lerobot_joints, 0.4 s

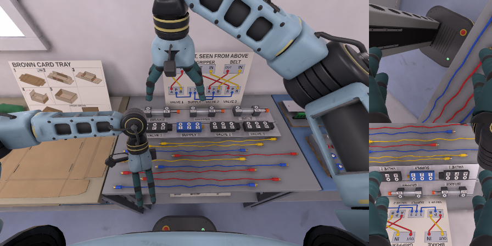R joints 98 7 -66 86 96 -116 -8, 411 22 380, 0 0 -100, 0 100 0, 112, tips 19 -66 131, 19 66 131, -19 66 131, -19 -66 131. L joints 79 47 -100 122 -75 86 95, 251 134 124, -53 -1 -85, 78 37 -50, 112, tips 19 66 131, 19 -66 131, -19 -66 131, -19 66 131. Torso joints 733. Base. Head 0 53. Camera 128 1 624, 60 0 -80, 0 -100 0
{"right_j1.pos": 97.5, "right_j2.pos": 7.1, "right_j3.pos": -65.8, "right_j4.pos": 85.9, "right_j5.pos": 96.2, "right_j6.pos": -115.5, "right_j7.pos": -8.2, "right_grip.pos": 100, "right_thumb_x.pos": 18.6, "right_thumb_y.pos": -65.9, "right_thumb_z.pos": 131.2, "right_index_x.pos": 18.6, "right_index_y.pos": 65.7, "right_index_z.pos": 131.2, "right_middle_x.pos": -18.6, "right_middle_y.pos": 65.7, "right_middle_z.pos": 131.2, "right_ring_x.pos": -18.6, "right_ring_y.pos": -65.7, "right_ring_z.pos": 131.2, "left_j1.pos": 79.5, "left_j2.pos": 47.5, "left_j3.pos": -100.3, "left_j4.pos": 122.4, "left_j5.pos": -74.7, "left_j6.pos": 86.4, "left_j7.pos": 95.2, "left_grip.pos": 100, "left_thumb_x.pos": 18.6, "left_thumb_y.pos": 66.0, "left_thumb_z.pos": 131.1, "left_index_x.pos": 18.6, "left_index_y.pos": -66.1, "left_index_z.pos": 131.1, "left_middle_x.pos": -18.6, "left_middle_y.pos": -66.1, "left_middle_z.pos": 131.1, "left_ring_x.pos": -18.6, "left_ring_y.pos": 66.0, "left_ring_z.pos": 131.1, "t1.pos": 732.8, "forward.pos": 0.0, "left.pos": 0.0, "turn_left.pos": 0.0, "pan.pos": 0.0, "tilt.pos": 53.0}

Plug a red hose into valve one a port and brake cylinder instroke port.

{"right_j1.pos": 97.5, "right_j2.pos": 7.1, "right_j3.pos": -65.8, "right_j4.pos": 86.0, "right_j5.pos": 96.2, "right_j6.pos": -115.5, "right_j7.pos": -8.2, "right_grip.pos": 100, "right_thumb_x.pos": 18.6, "right_thumb_y.pos": -65.8, "right_thumb_z.pos": 131.2, "right_index_x.pos": 18.6, "right_index_y.pos": 65.7, "right_index_z.pos": 131.2, "right_middle_x.pos": -18.6, "right_middle_y.pos": 65.7, "right_middle_z.pos": 131.2, "right_ring_x.pos": -18.6, "right_ring_y.pos": -65.7, "right_ring_z.pos": 131.2, "left_j1.pos": 95.8, "left_j2.pos": 36.6, "left_j3.pos": -119.2, "left_j4.pos": 126.1, "left_j5.pos": -91.1, "left_j6.pos": 97.7, "left_j7.pos": 94.9, "left_grip.pos": 100, "left_thumb_x.pos": 18.6, "left_thumb_y.pos": 66.0, "left_thumb_z.pos": 131.1, "left_index_x.pos": 18.6, "left_index_y.pos": -66.1, "left_index_z.pos": 131.0, "left_middle_x.pos": -18.6, "left_middle_y.pos": -66.1, "left_middle_z.pos": 131.0, "left_ring_x.pos": -18.6, "left_ring_y.pos": 66.0, "left_ring_z.pos": 131.1, "t1.pos": 732.8, "forward.pos": -0.1, "left.pos": -0.1, "turn_left.pos": 0.0, "pan.pos": 0.2, "tilt.pos": 52.9}
